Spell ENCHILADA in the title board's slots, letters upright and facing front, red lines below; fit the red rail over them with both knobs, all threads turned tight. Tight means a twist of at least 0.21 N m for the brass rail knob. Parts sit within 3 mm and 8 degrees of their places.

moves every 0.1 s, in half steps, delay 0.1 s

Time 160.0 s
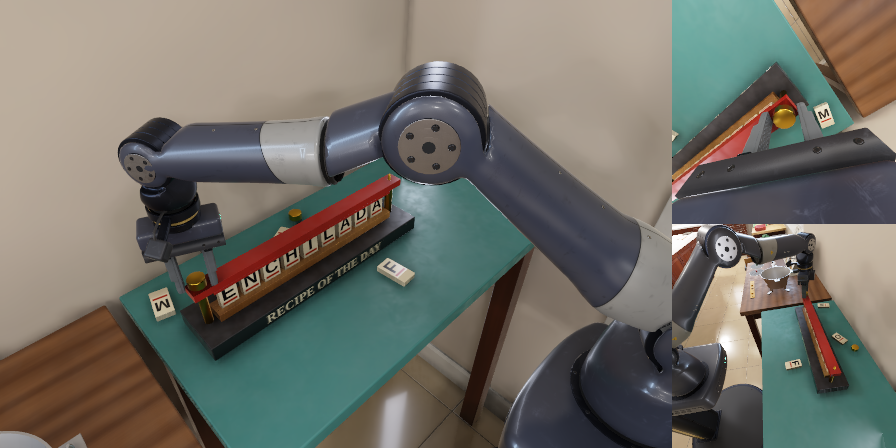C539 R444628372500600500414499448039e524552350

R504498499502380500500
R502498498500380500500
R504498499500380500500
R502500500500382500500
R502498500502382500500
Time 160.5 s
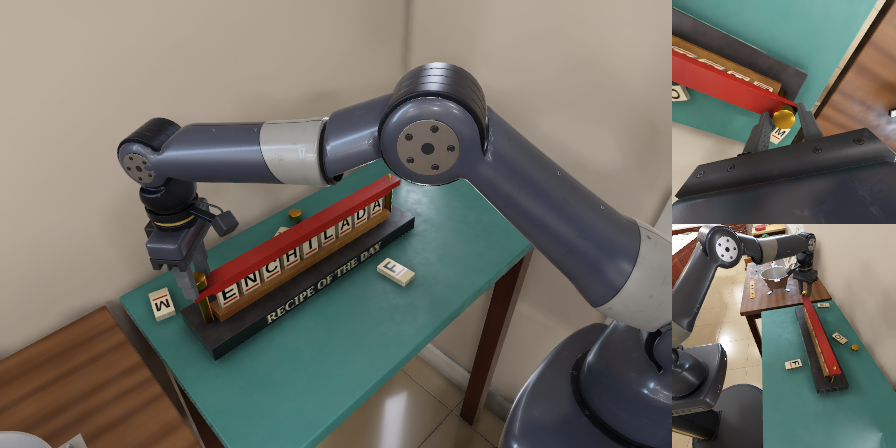C539 R444628372500600499509499400039e524552350

R502498500502382500500
R504498499500382500500
R504498501500380500500
R502498500502380500500
R502498500502382500500
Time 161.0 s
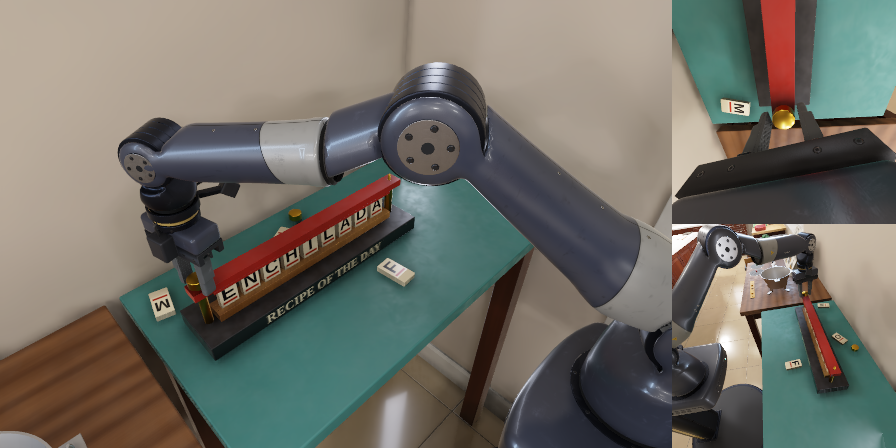C539 R444628372500600500593500464039e524552350

R502496498500382500500
R504496501500382500500
R504498501502380500500
R502498500502382500500
R502498498500390500476
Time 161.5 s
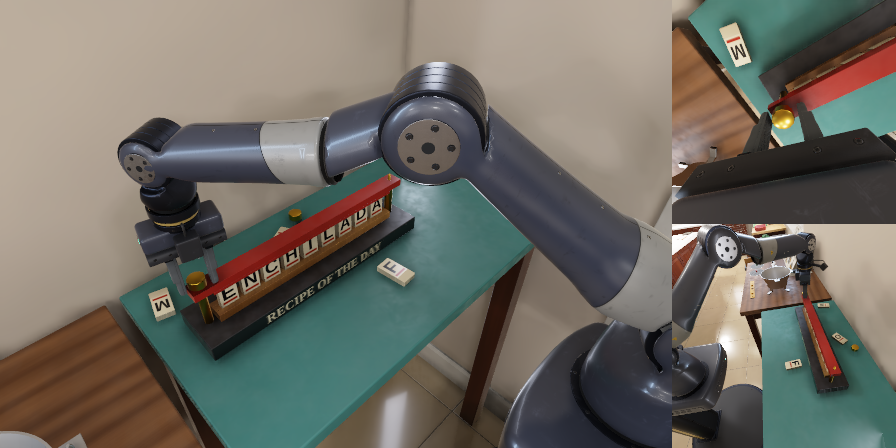C539 R444628372500600500574500567039e524552350

R502498498500430500500
R504498501500474500500
hold
hold
hold
R502498500500508500500
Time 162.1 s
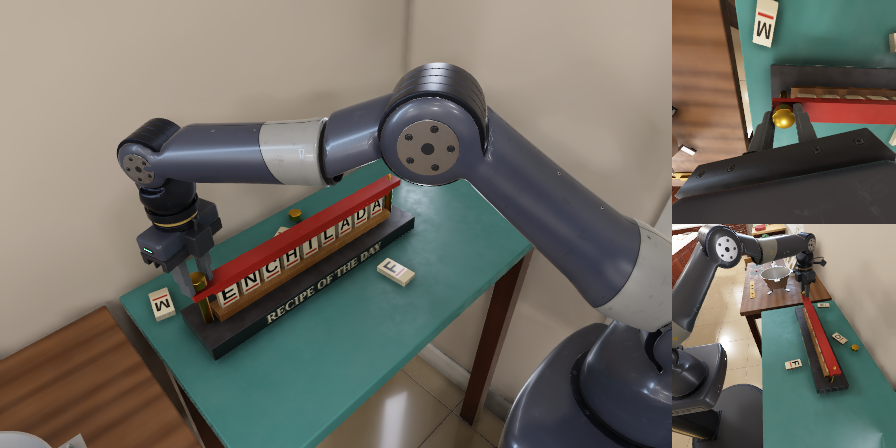C539 R444628372500600500550500587029e524552350

R502498500500550500500
R502498500500594500500
R502498500500614500500
R504498501500618500500
R504498501500620502500
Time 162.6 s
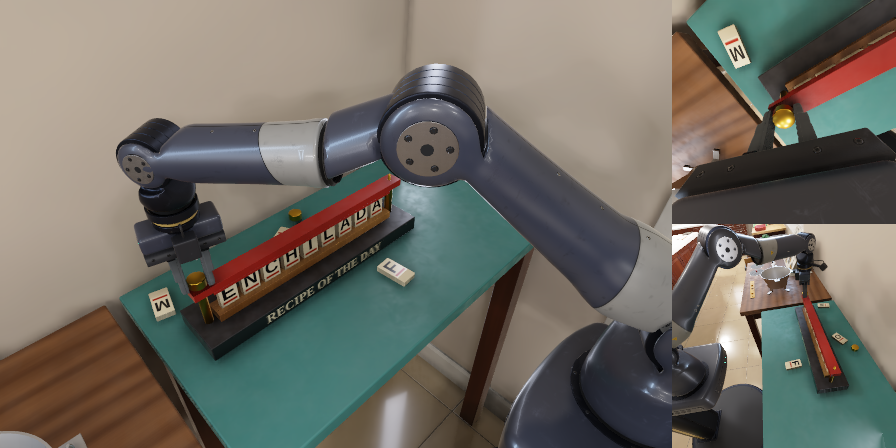C539 R444628372500600500597500524029e524552350

R504498501500618502500
R504498501500618502500
R504498501500620502500
R504498501500620502500
R504498501500616502500
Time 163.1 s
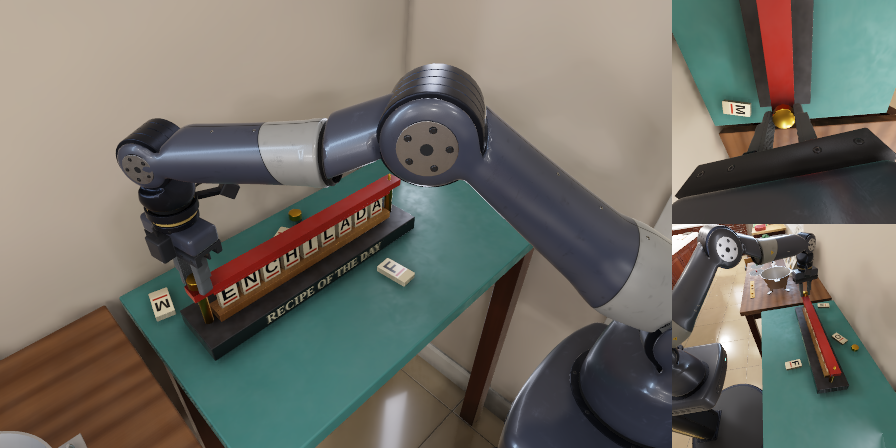C539 R444628372500600500565500424029e524552350

R504498501500600500500
R504498501500584500500
R504498501500564500500
R504498501500550500500
R502498500500538502500
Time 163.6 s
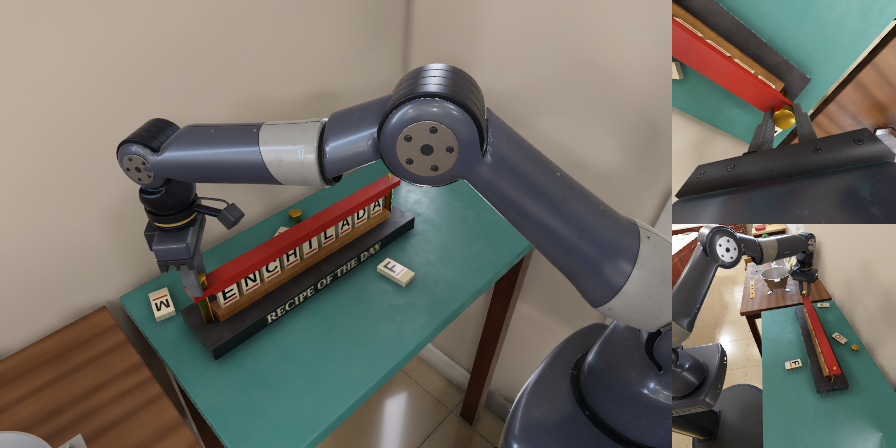C539 R444628372501600500500500400029e524552350

R502498500500528502500
R504498501500518500500
hold
hold
R504498501500502500513
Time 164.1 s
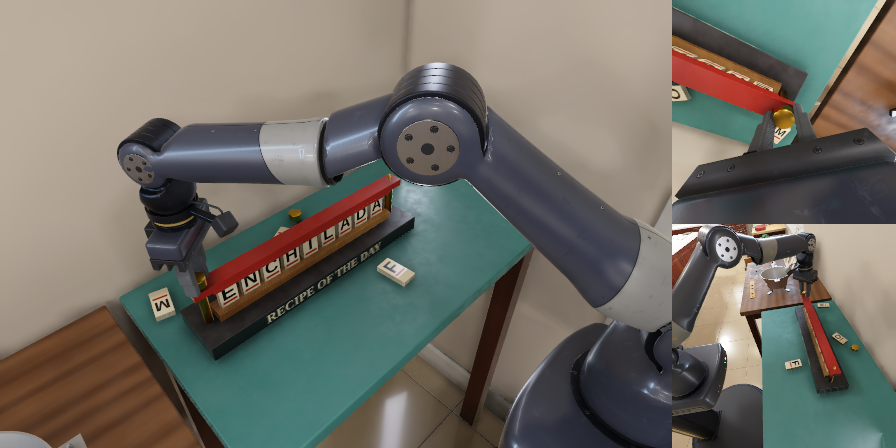C539 R444628372500600500487500401029e524552350

hold
hold
R502496498
R502494498
R502484500502500502500
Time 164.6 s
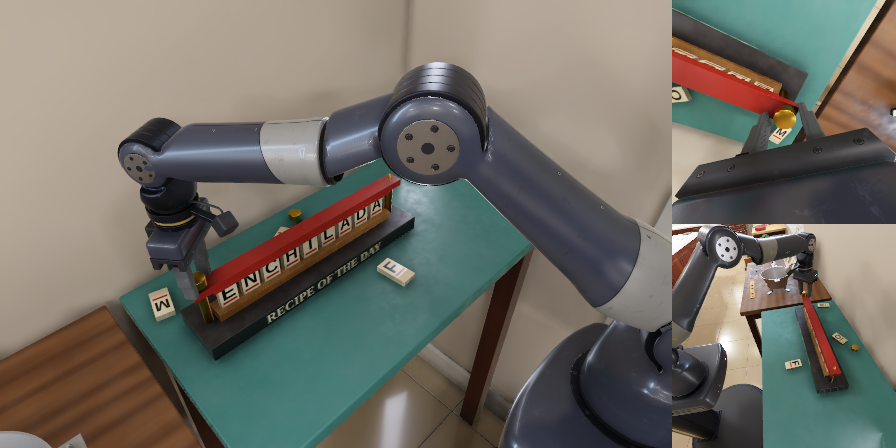C539 R444628372500600500486500401042e524552350

R505470507501502504500
R513462527501504504500
R524466549501508504503
R533482573500514502500
R542498591498516498500
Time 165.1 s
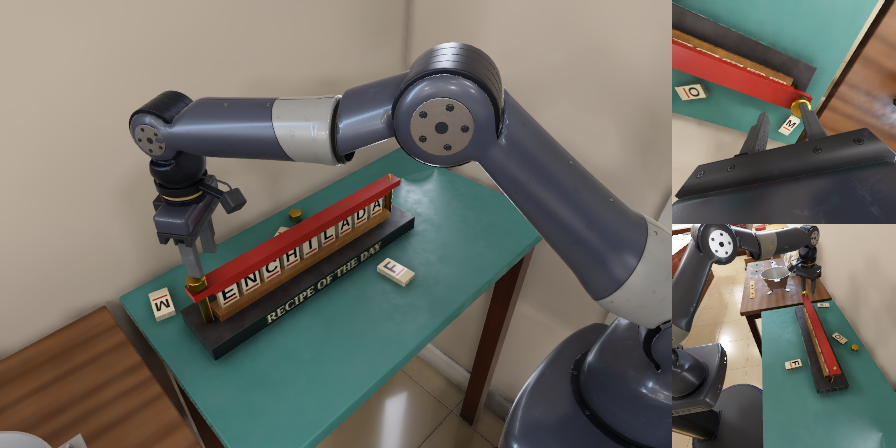C539 R448621382497600501479500402045e528547354

R546514602499518496500
R548520606498518498500
R551524609498518498500
R550526607500518498500
R550530607500518498500
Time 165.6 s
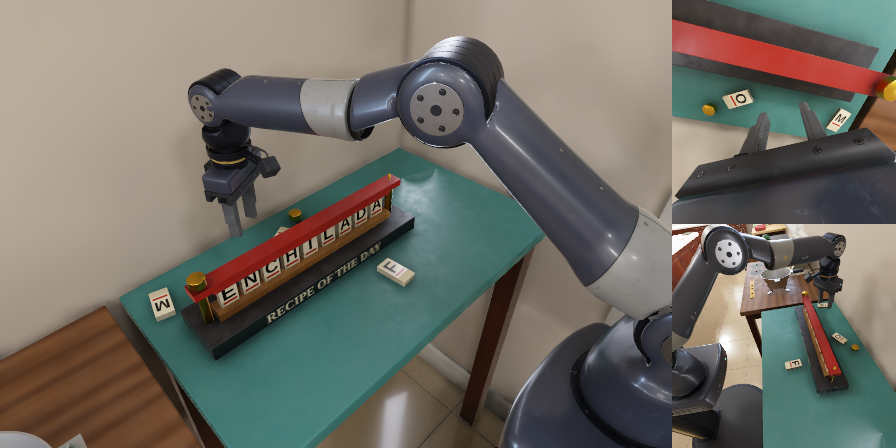C539 R460627410500600499464499407045e532552368

R550532607500518500500
R548534604502518500500
R546536602502516500500
R544538595502514502500
R539540584502514502500
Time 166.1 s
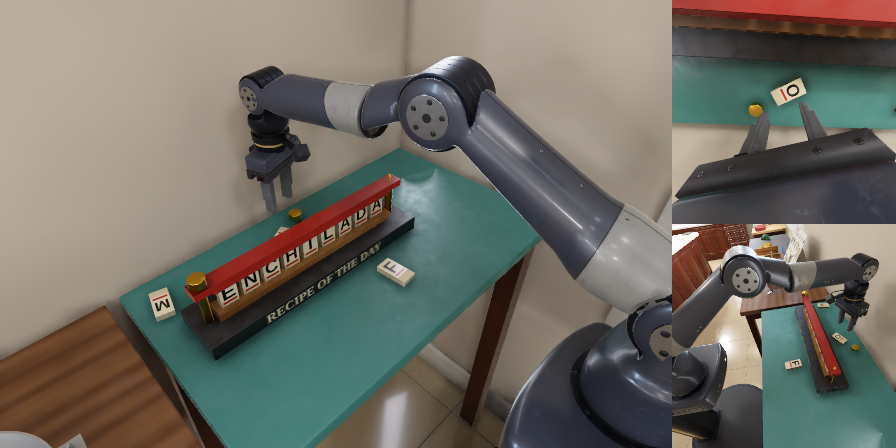C539 R472637438500600500450499414045e535563384

R531542567502510500500
R520542544502506500500
R512536525500504500500
R506526509
hold
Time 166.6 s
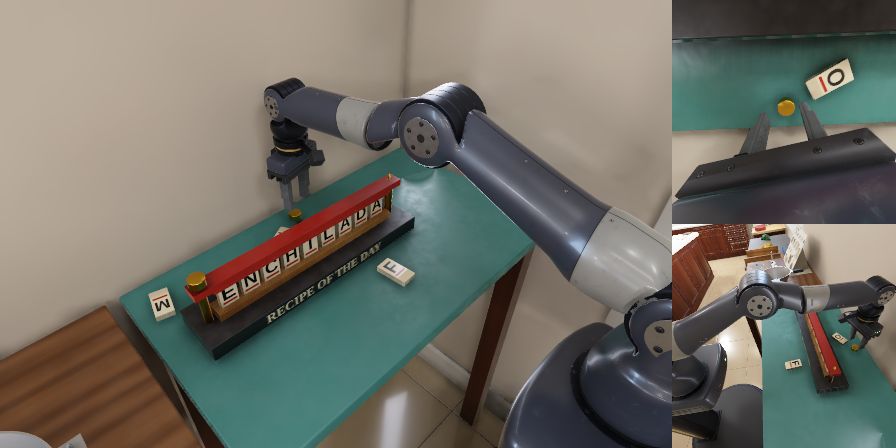C539 R476647450500600500444499417045e536574391

R502502498
hold
hold
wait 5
R498504500500496500500
R494510501500492500500
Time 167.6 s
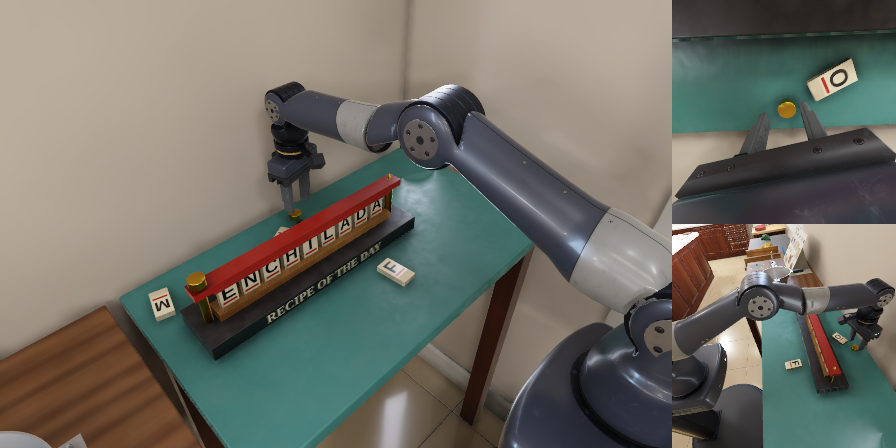C539 R476648450500600500445500416045e535574391

R491518502500488500500
R494526501500486500500
R498530500
R500528500
R502520500
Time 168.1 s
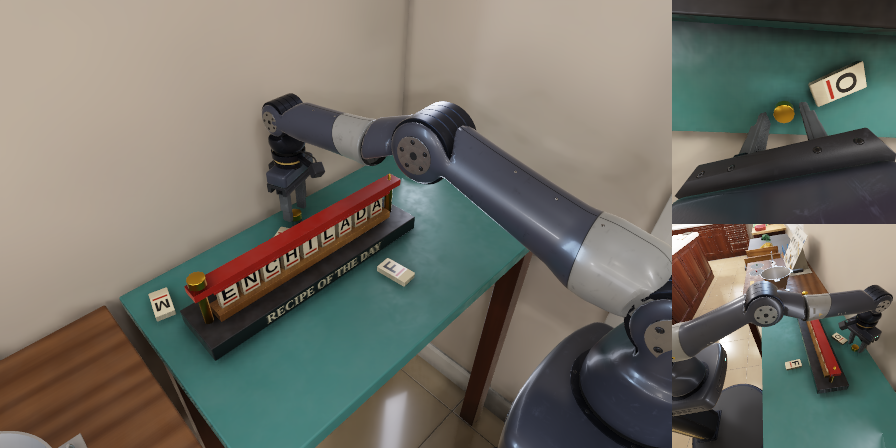C539 R474655450500600500452500412045e534581392

R502512500500500500470
hold
hold
hold
hold
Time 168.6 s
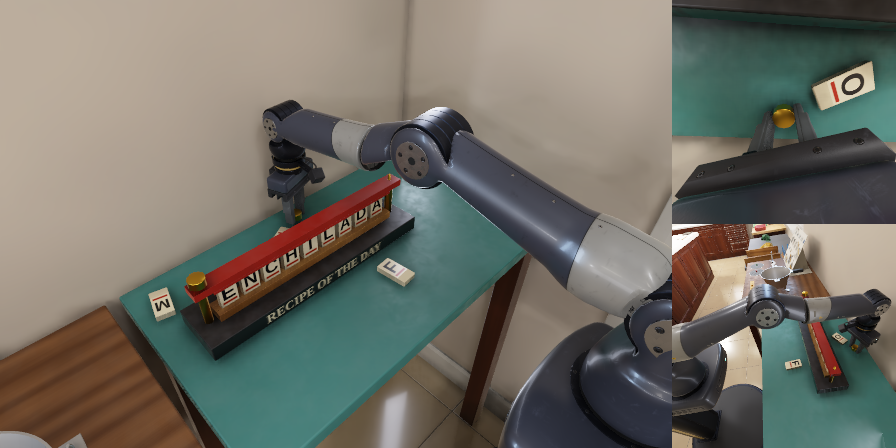C539 R474657450500600500452500412029e534582392

hold
R502496498
R502482498502500500500
R502466498502498502500
R509444498502494502500
R516430499504488503500
R527424497504472501500
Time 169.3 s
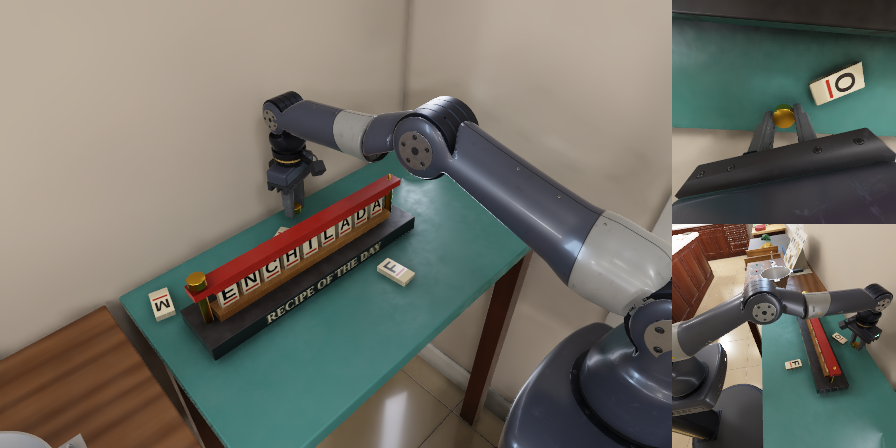C539 R475648450499600501455500411029e536572390

R538430493502452500500
R546440492500440498500
R550448493498436498500
R548458491499436496500
R550462491500434498500
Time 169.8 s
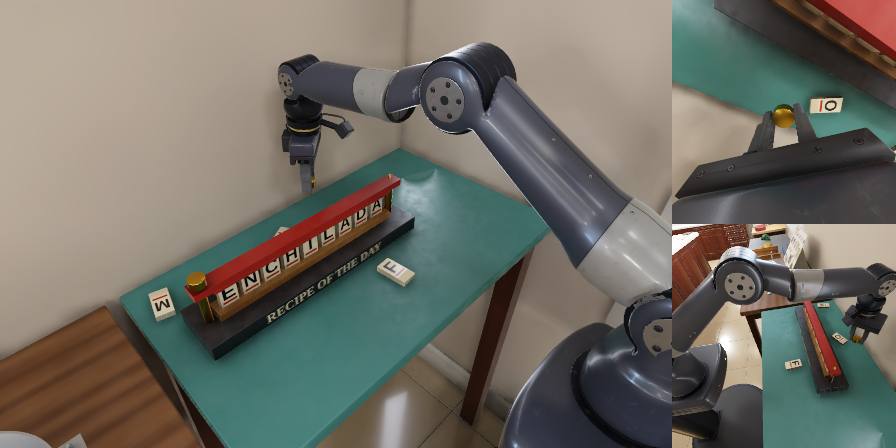C539 R486632449498600501502501400029e544555387

R550466491500434498500
R550468491500434498500
R550470491500432498500
R552472491500434498500
R552474491500434498500
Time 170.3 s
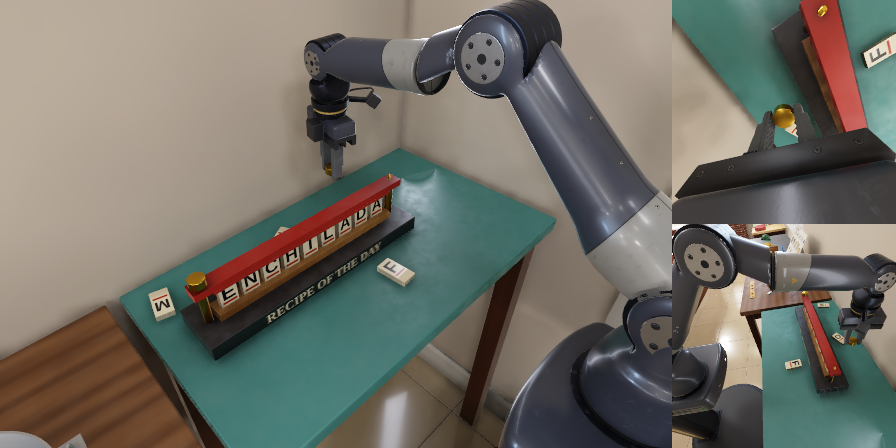C539 R499624446499600501560501420029e553542383

R552474491500434498500
R552476491502434498500
R550478491502434498500
R550478491500434498500
R550480493500436500500
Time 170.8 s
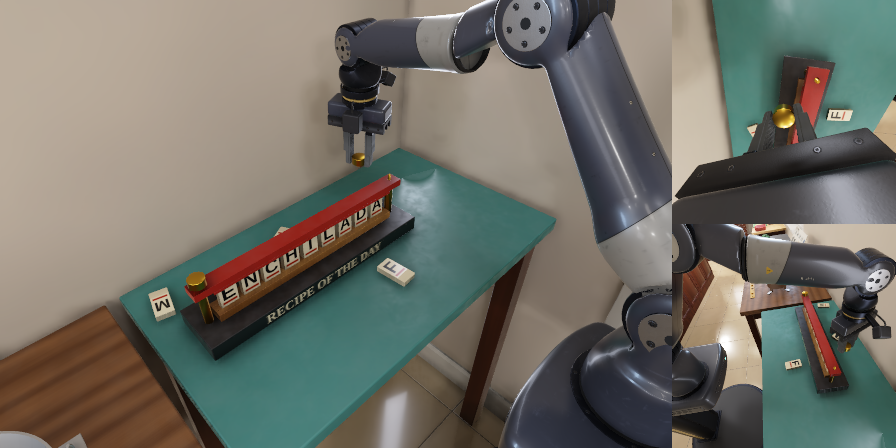C539 R513618444499600501595501470029e562533379

R548482491502438500500
R546486492502442498500
R538492493500450498500
R532498494498462498500
R523506494498476498500
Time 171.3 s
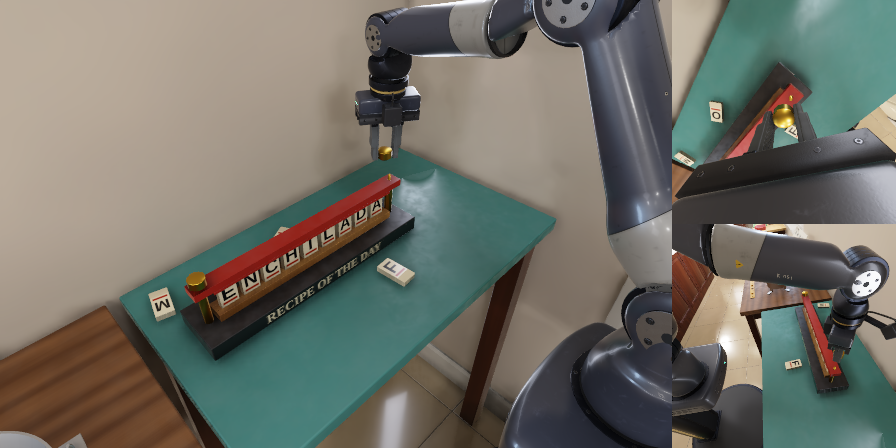C539 R524615443499600502598501522029e568528375

R515514495498488498500
hold
R504502499498500500500
hold
hold
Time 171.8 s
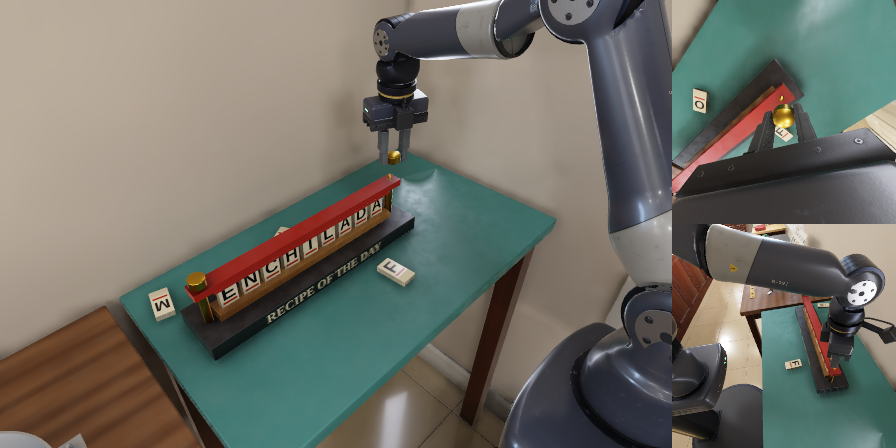C539 R527617442500600500596500530029e569528376

hold
R500502500
R498508502
R497510504
R500508502
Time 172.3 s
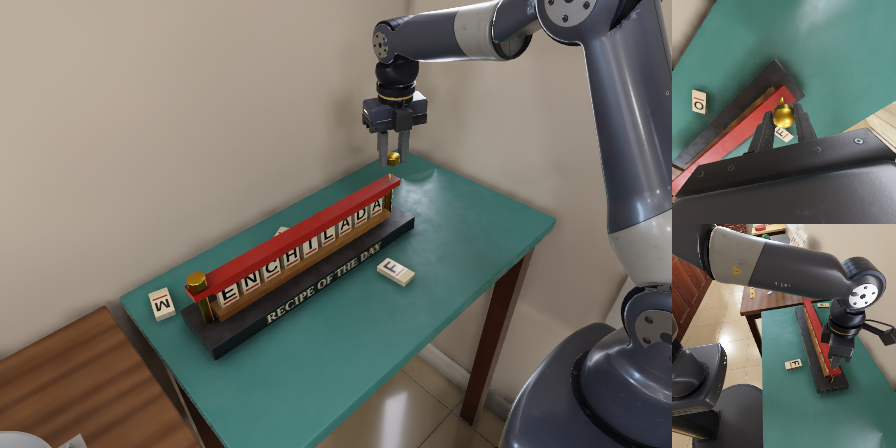C539 R526619443500600500596500529029e568529377

R500508502
R500508502
R499510504
R500510502
R500510500
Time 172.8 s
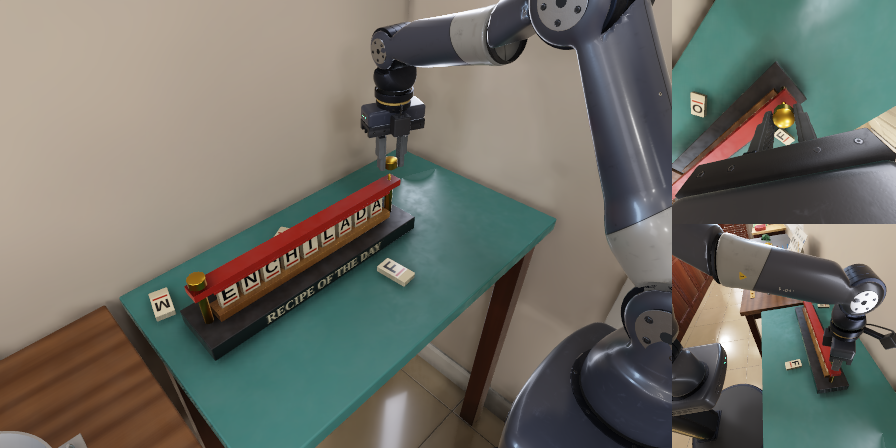C539 R526622444500600500596500529029e567530378

R500508498
R502508498
R502510498
R502510498
R502508498
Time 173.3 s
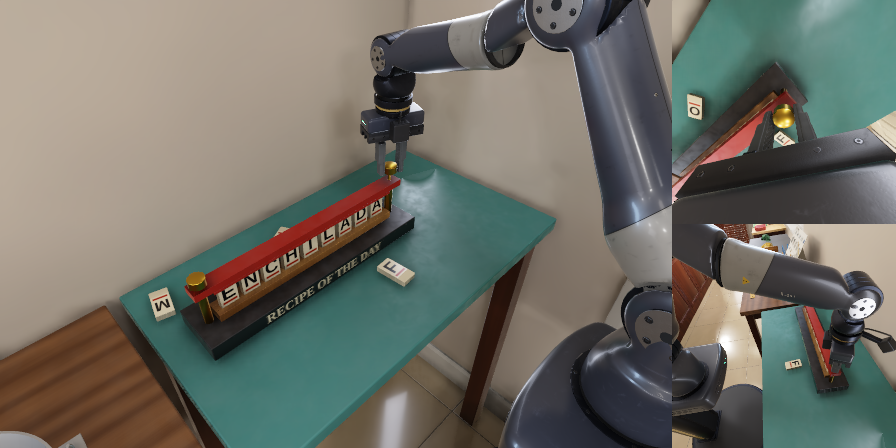C539 R526625444500600500596500529029e567531379

R502508498
R502508498
R500508498
R500506498
hold
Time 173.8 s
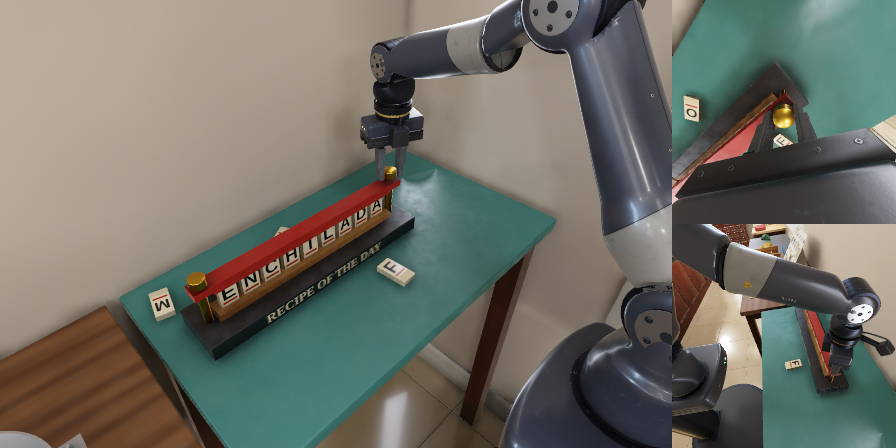C539 R526627443500600500596500529029e566532379

hold
R502500498500548500500
R502500498500598500500
R502498498500616500500
R502498498500618500500
R502498498500620500500
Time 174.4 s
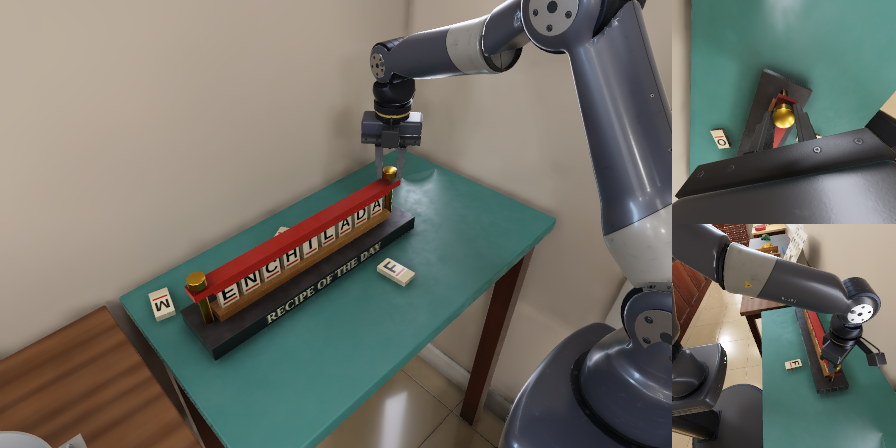C539 R525627443500600500593500463029e566532379

R502498498500620500500
R502498498500620500500
R502498498500616500500
R502498498500620502500
R502498498500620502500
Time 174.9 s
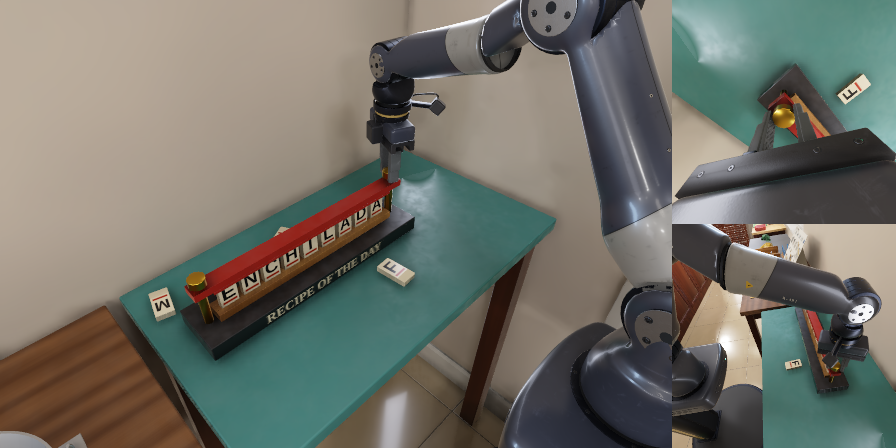C539 R525627444500600499508499400029e566532380

R502498498500620500500
R503498496500618500500
R503498496500620500500
R503498496500620500500
R503498496500620500500
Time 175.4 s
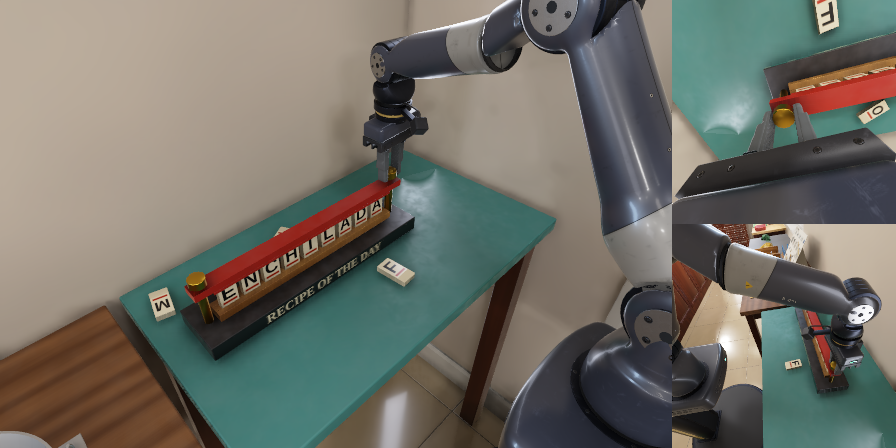C539 R525627444500600500414500448029e566532379

R503498496500620500500
R503498496500618500500
R503498496500620500500
R503498496500618500500
R503498496500620500500
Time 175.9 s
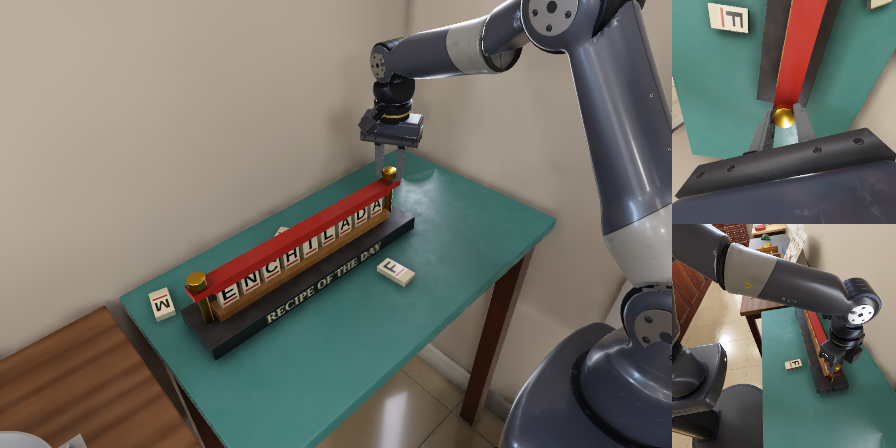C539 R526627444500600500416500554029e566532379

R501498496502620500500
R500498498502618500500
R500498498500616502500
R500498498502618502500
R500498498502618500500
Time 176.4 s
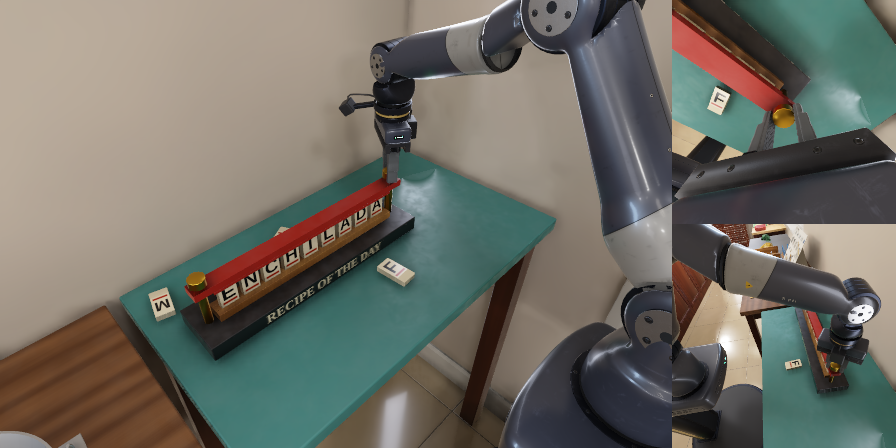C539 R526627444500600500510500600029e566532379

R500498498500612500500
R500498498502568500500
R502498498502526500500
hold
hold
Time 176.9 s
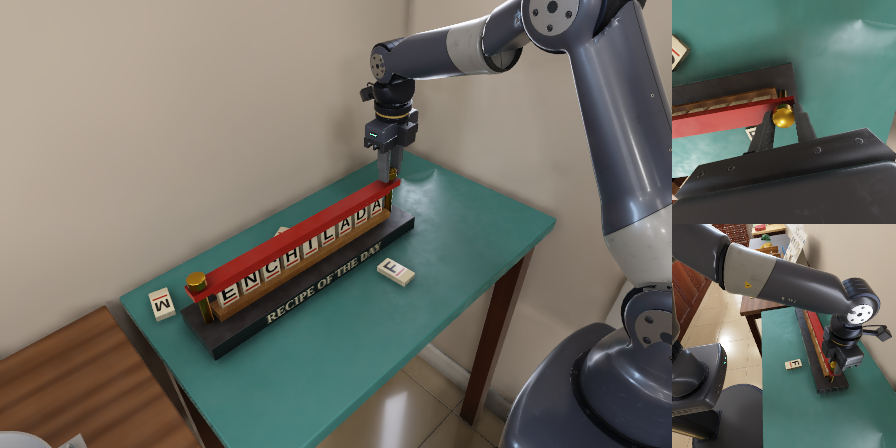C539 R526627444500600500568500573029e566532379

R502500498500498500510
R502500498500498500509
hold
hold
R500498500500492500500
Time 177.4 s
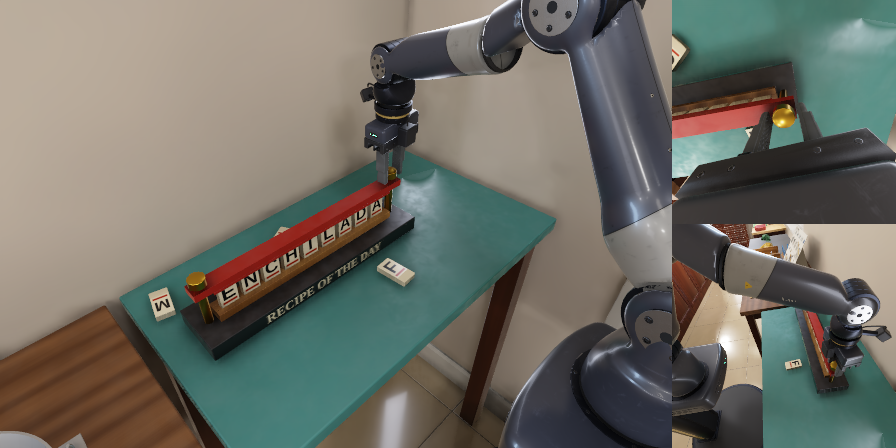C539 R526627443500600500568500574038e566532379

R500498500500452500500
R500498498500408500500
R502498498500386500500
R502498498500380500500
R502498498500380500500
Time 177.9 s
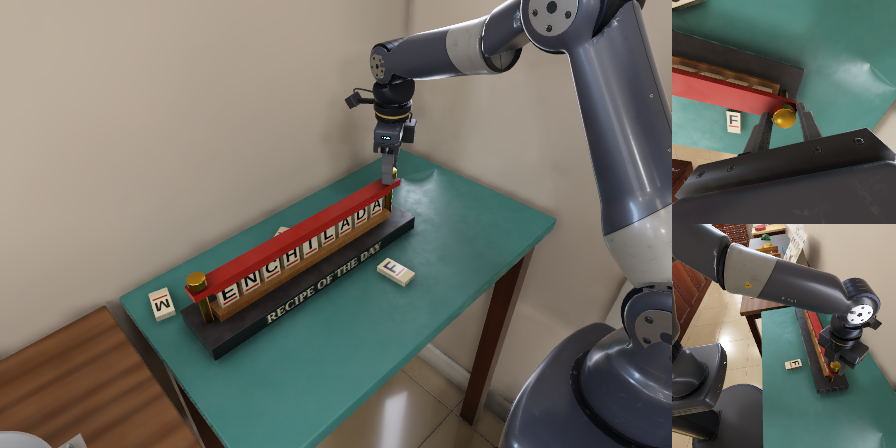C539 R526627443500600500507500600038e566532379

R502498498500380500500
R502498500500384500500
R502500500500382500500
R500500498500380500500
R500498498500382500500
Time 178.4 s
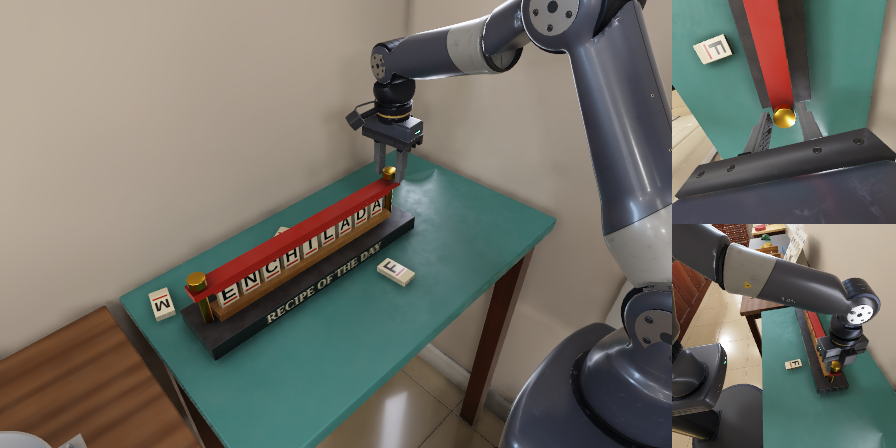C539 R526627444500600500414500550038e566532379

R502498498500382500500
R502498498500382500500
R502498498500380500500
R502498500500382498500
R502500500500382498500
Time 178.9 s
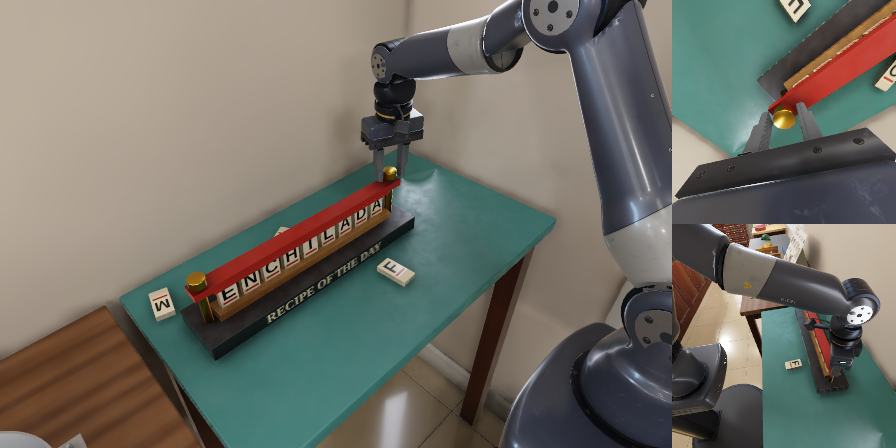C539 R526627443500600500416500445038e566532379

R500500498500382500500
R500498498500382500500
R502498498500382500500
R502498498500382500500
R502498498500380500500
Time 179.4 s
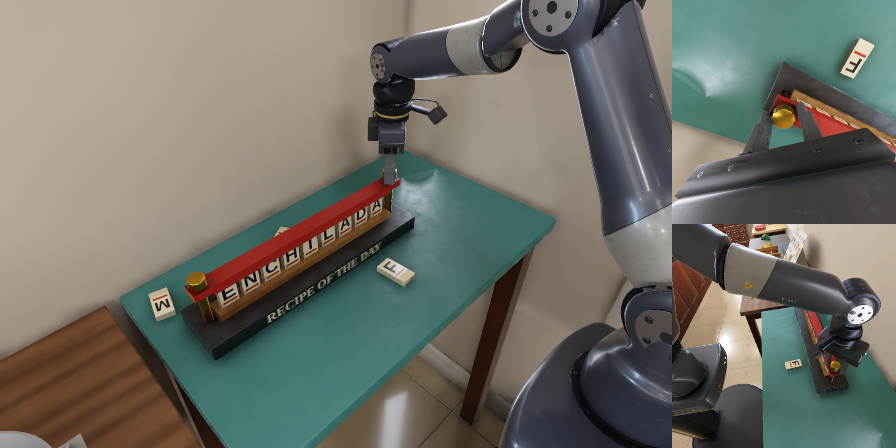C539 R526627443500600499512499401038e566532380

R502498500500382500500
R502498500500380500500
R502500498500380500500
R500498498502382500500
R500498498502382500500
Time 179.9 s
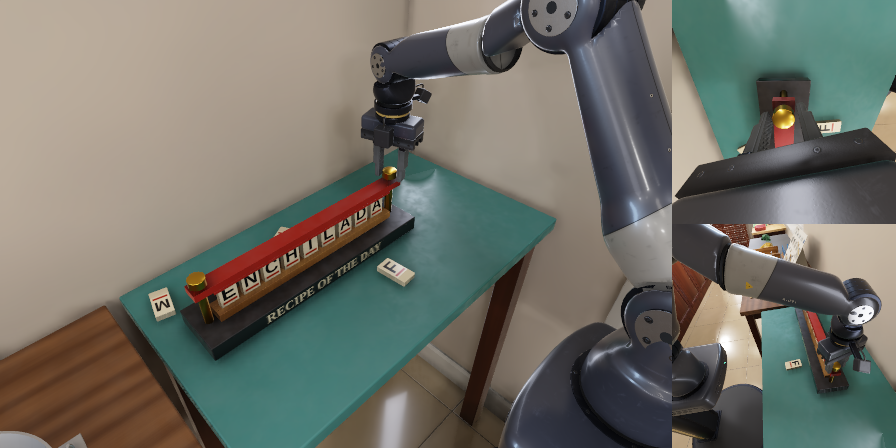C539 R526627443500600499594500466038e566532379

R502498498500388500477
R502500498500432500500
R502500500500476500500
hold
R502498500500508500500
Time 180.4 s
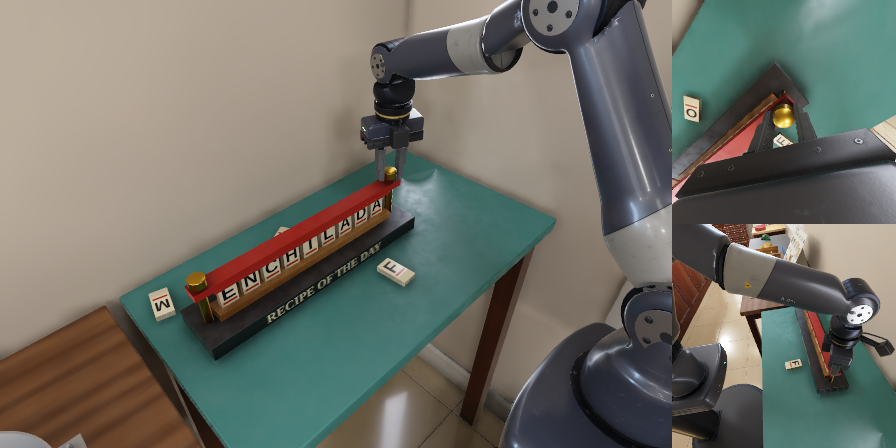C539 R526627443500600500595500530029e566532379

R502498500500550500500
R502500498500594500500
R502498498500614500500
R502498498500618500500
R502498498500618500500
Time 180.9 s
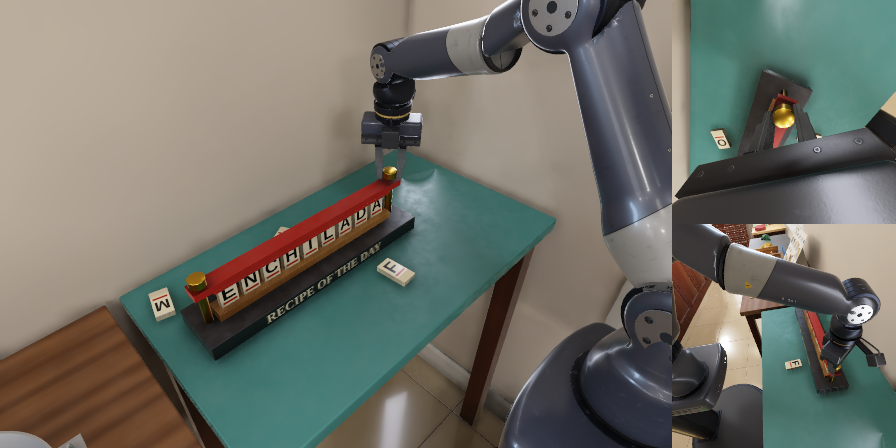C539 R525627443500600500593500462029e566532379

R502498498500618500500
R504500499500618500500
R504500499500620500500
R504500499500618500500
R504500499500618500500
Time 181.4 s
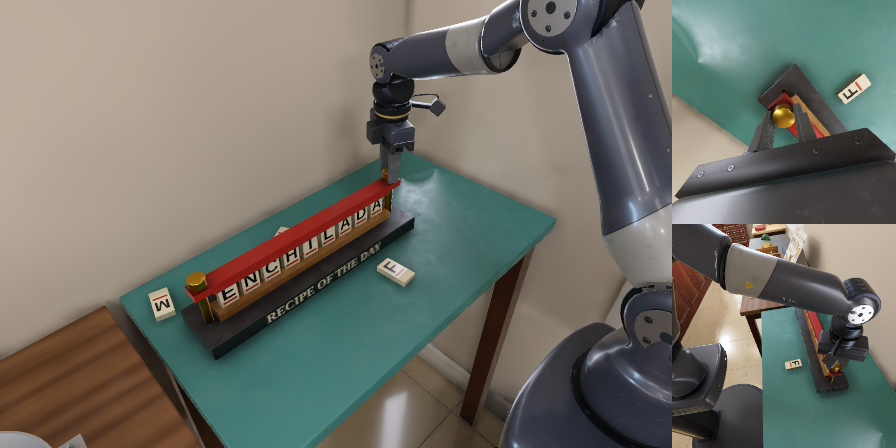C539 R525627444500600499507499400029e566532380

R504500499500618500500
R505498497500618500500
R503498496500618500500
R503500496500618500500
R503500496500620500500
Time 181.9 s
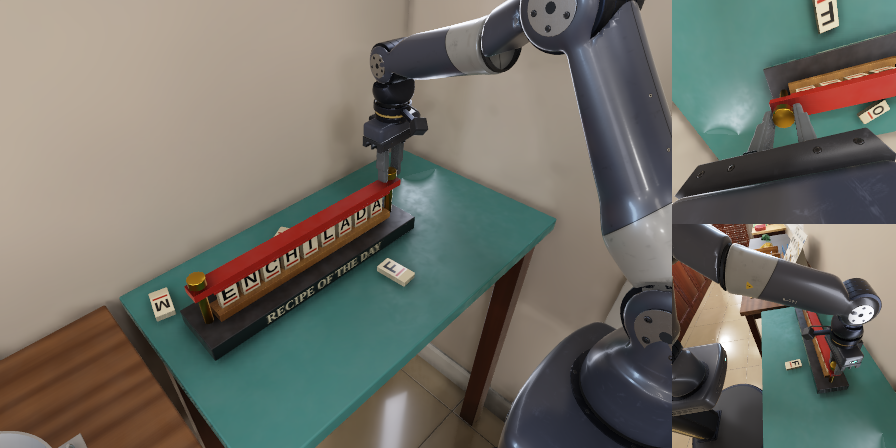C539 R525627444500600500414500449029e566532380

R503500496500618500500
R503500496500620500500
R503498496500618500500
R503498496500620500500
R503498496502620500500
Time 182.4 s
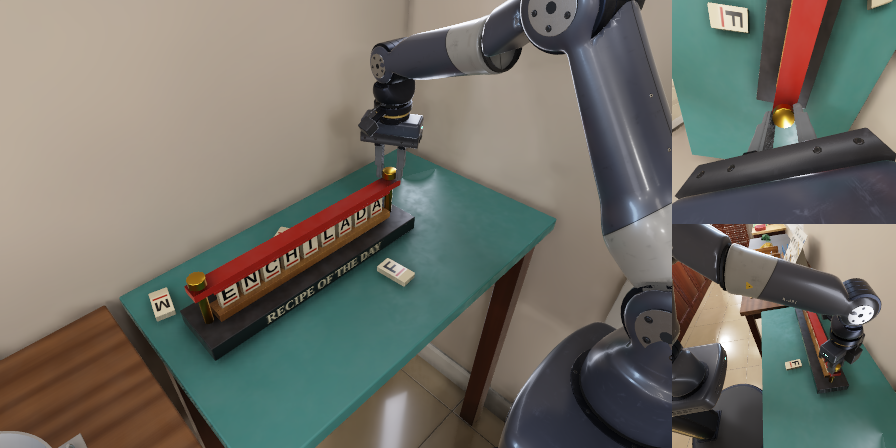C539 R526627444500600500416500554029e566532380

R501500496502618500500
R501500496500618502500
R500500498502618502500
R500500498502618500500
R500500498500618500500
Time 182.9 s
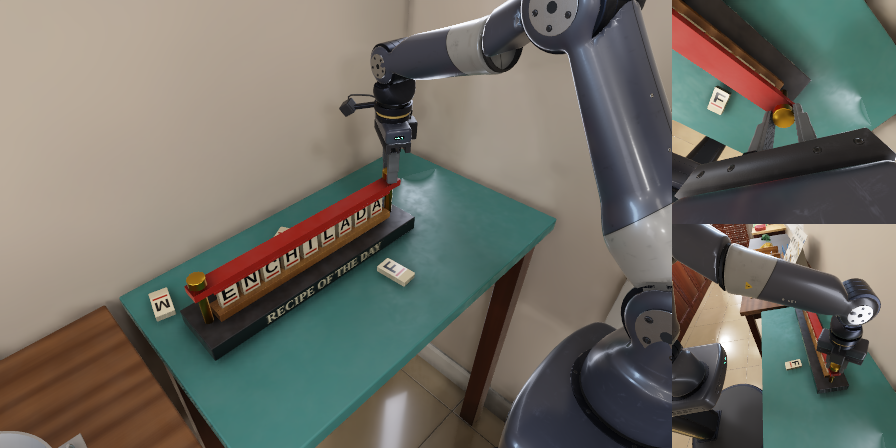C539 R526628444500600500510500599029e566532380

R500498498502612500500
R500498498502570500500
R500498498502526500500
hold
hold
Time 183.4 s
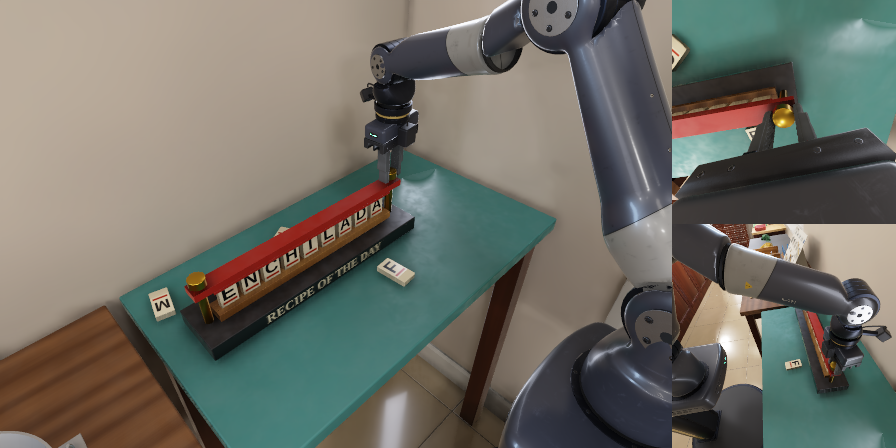C539 R526628443500600500568500573029e566532379

R502498498500500500510
hold
hold
hold
R500500500500490500500
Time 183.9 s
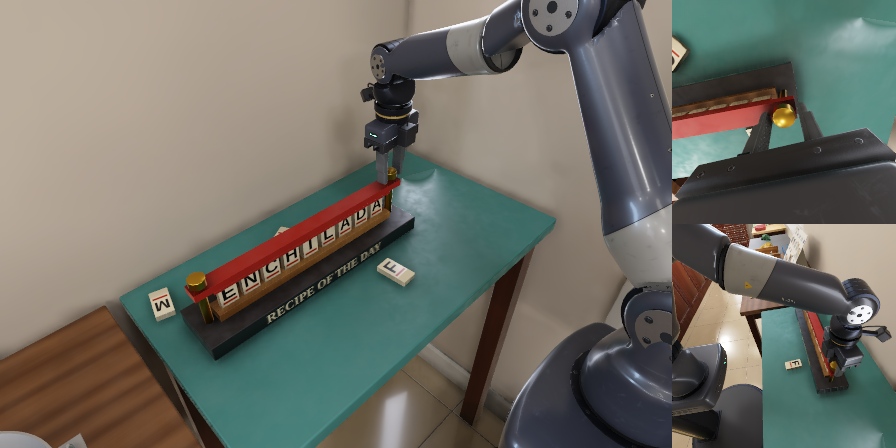C539 R526627443500600500568500573039e566532379

R500500500500450500500
R502498498500406500500
R502498498500386500500
R502498498500380500500
R502498500500382500500
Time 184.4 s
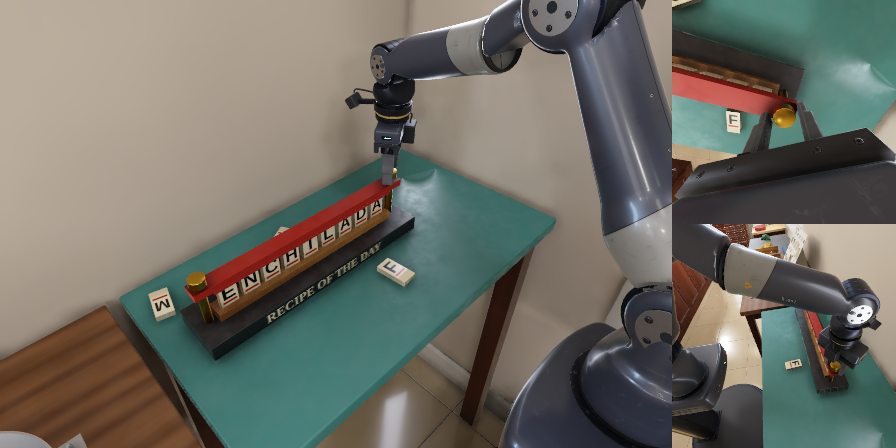C539 R526628443500600500506500600039e566532379

R502498500500384500500
R500500498500382500500
R500500498500380500500
R502498498500380500500
R502498498500382500500
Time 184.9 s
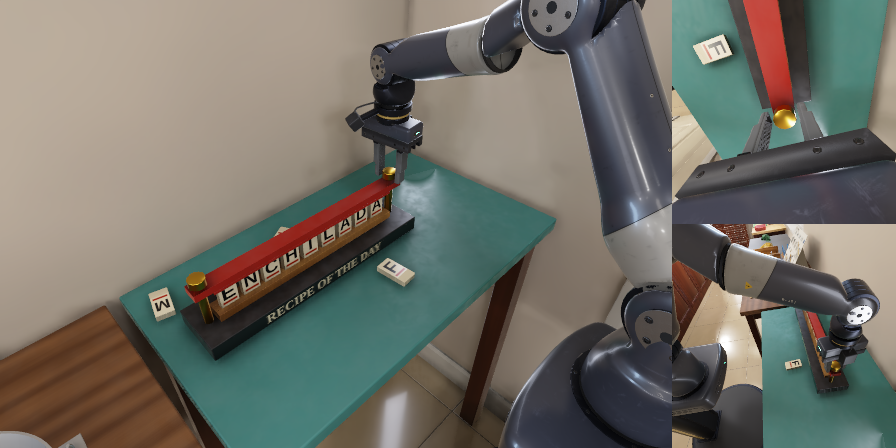C539 R525628443500600500413500550039e566532379

R502498498500382500500
R502498500500380500500
R502498500500382500500
R500500498500380500500
R500500498500382498500
